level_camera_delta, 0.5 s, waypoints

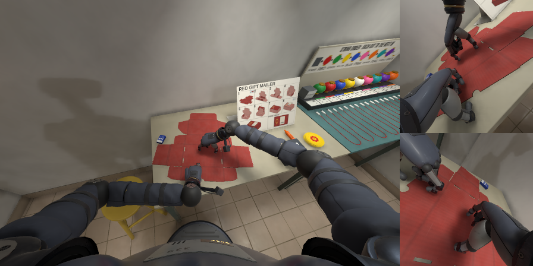R 43 646 416, -1 100 1, -99 -1 16, 52, tips 15 0 124, 15 91 126, 6 43 74, -10 40 66, -22 39 59. L -12 662 261, 0 99 14, -3 14 -99, 30, tips 15 -16 107, 16 -78 107, 6 -43 75, -10 -40 66, -21 -39 60. Base. Head 0 50. Camera 1443, 0 76 65, 100 0 0

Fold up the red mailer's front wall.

R503521492499500499480t500510500i500493500m500500495r500500495l501500495 L499503515500500500499t501499500i499500500m500500500r500500500l500500500 B500500500 E500500
